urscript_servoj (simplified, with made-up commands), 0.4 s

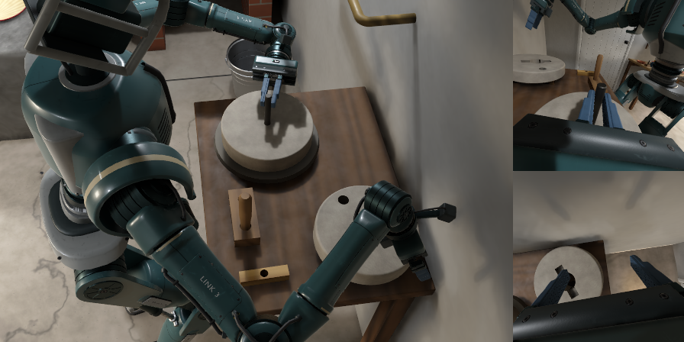R joints 43 63 -26 104 -120 92 33, 511 -409 204, 43 -7 -90, -17 -99 0, 110. L joints 59 38 -75 71 -29 89 -103, 419 96 146, -53 -83 -14, -84 54 -1, 15. Torso joints 378. Base. Camera 38 -759 1148, 22 54 -81, 93 -37 1
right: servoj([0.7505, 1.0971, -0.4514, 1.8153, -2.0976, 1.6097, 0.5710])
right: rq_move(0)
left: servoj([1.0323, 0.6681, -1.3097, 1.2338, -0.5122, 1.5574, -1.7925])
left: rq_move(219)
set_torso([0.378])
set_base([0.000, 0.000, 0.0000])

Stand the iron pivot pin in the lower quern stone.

left: servoj([1.0060, 0.6430, -1.3166, 1.1845, -0.5355, 1.5672, -1.8335])
left: rq_move(255)
set_base([0.000, 0.000, -0.0001])
